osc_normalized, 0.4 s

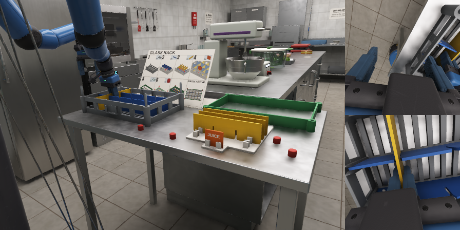R 560 34 49, 20 -6 -98, -26 -97 1, 8. L 600 199 171, 0 0 -100, 0 -100 0, 94. Base. Camera -433 -648 327, 89 34 -31, 34 -94 -5

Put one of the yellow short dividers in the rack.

[0.001, 0.002, -0.036, 0.000, 0.000, 0.000, 0.49, 0.000, 0.000, 0.000, 0.000, 0.000, 0.000, -1.00, 0.000, 0.000, 0.000]
